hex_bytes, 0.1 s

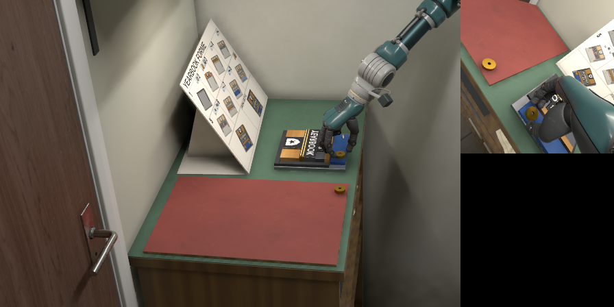R 189 1049 1677, 1 100 1, -97 1 -22, 29, tips 14 25 124, 24 68 125, 6 69 125, -10 41 63, -22 40 57. Base. Camera 1096, -5 52 85, 100 9 0

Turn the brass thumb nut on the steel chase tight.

7FB8048038077FD6F3B2780080080080080080080080080080080080080C7F8808800800800
